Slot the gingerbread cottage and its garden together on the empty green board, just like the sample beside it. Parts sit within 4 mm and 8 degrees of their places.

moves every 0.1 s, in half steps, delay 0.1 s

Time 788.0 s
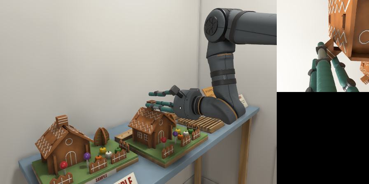C511 R515548433432507573505600495038e564484386

R500510500
R500506500
hold
hold
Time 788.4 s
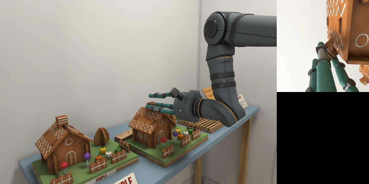C511 R516550433432507573505600495038e564486386

hold
R500500500500500500510
hold
R500498500
hold
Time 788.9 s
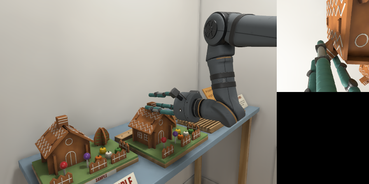C511 R515550433432507573505600495048e564486386

hold
hold
R514498483
R529492469500500500540
R533472465500500500540
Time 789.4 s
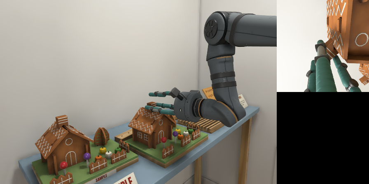C511 R516550432432507573505600495048e565486386

R527448471500500500540
R514424483500500500540e522420462
R504408493501500501540e518404441
R500418497501500501540e515416438
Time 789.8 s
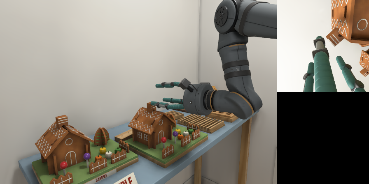C511 R522542426432508573506600495067e570476381

R500442500500500500540e512440449
R499470501500500500539
R499488501
hold
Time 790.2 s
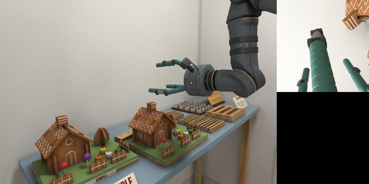C511 R522527426432508573505600495107e573462371

hold
hold
hold
hold
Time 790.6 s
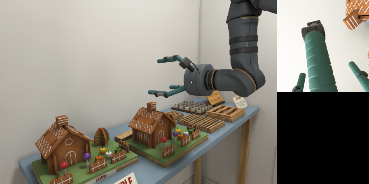C511 R522526426432507573505600495128e573462371

hold
hold
hold
hold
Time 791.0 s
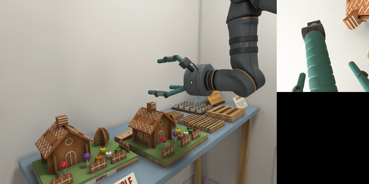C511 R522526426432507573505600495128e572462371

hold
hold
hold
hold
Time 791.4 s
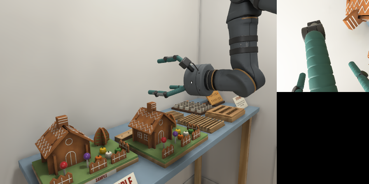C511 R522526426432507573505600495128e572462371

done
